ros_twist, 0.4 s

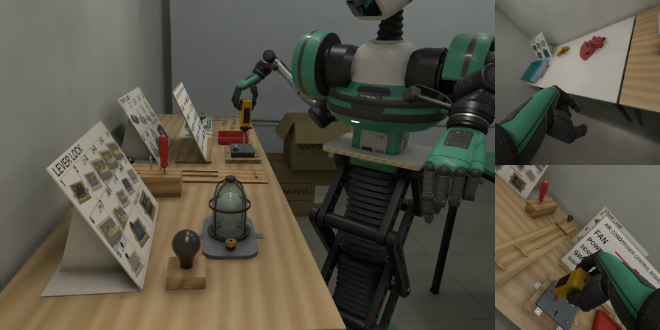R -130 -597 234, -1 0 -100, 81 -58 -1, 36, tips 15 20 124, 21 71 125, 4 71 125, -12 66 121, -28 67 109. L 459 259 240, 0 0 -100, -100 0 0, 15, tips 15 -26 125, 15 -68 126, 6 -43 74, -10 -40 66, -21 -39 59. Base. Camera 1096 363 488, -76 -58 -31, -62 79 4

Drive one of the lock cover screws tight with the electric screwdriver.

right_twist: {linear: {x: -0.002, y: -0.001, z: -0.002}, angular: {x: 0.00, y: 0.00, z: 0.00}}
right_gripper: {position: 0.021}
right_thumb: {thumb_x: 0.000, thumb_y: 0.000, thumb_z: 0.000}
right_index: {index_x: 0.000, index_y: 0.000, index_z: 0.000}
right_middle: {middle_x: 0.000, middle_y: 0.000, middle_z: 0.000}
right_ring: {ring_x: 0.000, ring_y: 0.000, ring_z: 0.000}
right_little: {little_x: 0.000, little_y: 0.000, little_z: 0.000}
left_twist: {linear: {x: 0.000, y: 0.000, z: 0.000}, angular: {x: 0.00, y: 0.00, z: 0.00}}
left_gripper: {position: 0.015}
left_thumb: {thumb_x: 0.000, thumb_y: 0.000, thumb_z: 0.000}
left_index: {index_x: 0.000, index_y: 0.000, index_z: 0.000}
left_middle: {middle_x: 0.000, middle_y: 0.000, middle_z: 0.000}
left_ring: {ring_x: 0.000, ring_y: 0.000, ring_z: 0.000}
left_little: {little_x: 0.000, little_y: 0.000, little_z: 0.000}
cmd_vel: {linear: {x: 0.000, y: 0.000}, angular: {z: 0.000}}
